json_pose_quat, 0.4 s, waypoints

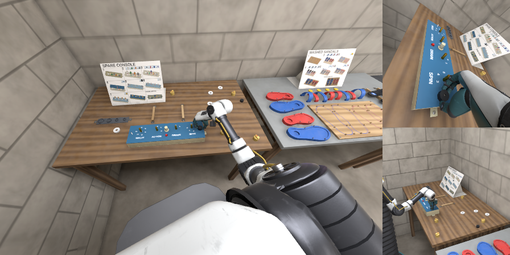R 482 -296 70, 0 0 -100, 75 66 0, 22, tips 14 28 124, 24 67 125, 7 65 125, -9 40 63, -21 39 57. Base. Head -25 52. Camera 61 -37 704, 55 -26 -79, -42 -91 0
{"arm": {"position": [0.482, -0.296, 0.070], "rotation": [0.000, -0.410, -0.912, 0.002], "gripper": 0.022, "thumb": [0.014, 0.028, 0.124], "index": [0.024, 0.067, 0.125], "middle": [0.007, 0.065, 0.125], "ring": [-0.009, 0.040, 0.063], "little": [-0.021, 0.039, 0.057]}, "base": [0.000, 0.000, 0.000], "head": [-0.438, 0.909]}

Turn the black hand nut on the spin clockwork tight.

{"arm": {"position": [0.482, -0.295, 0.070], "rotation": [0.002, -0.757, -0.653, -0.003], "gripper": 0.008, "thumb": [0.017, 0.046, 0.119], "index": [0.023, 0.058, 0.123], "middle": [0.006, 0.056, 0.122], "ring": [-0.010, 0.040, 0.059], "little": [-0.021, 0.039, 0.054]}, "head": [-0.419, 0.896]}
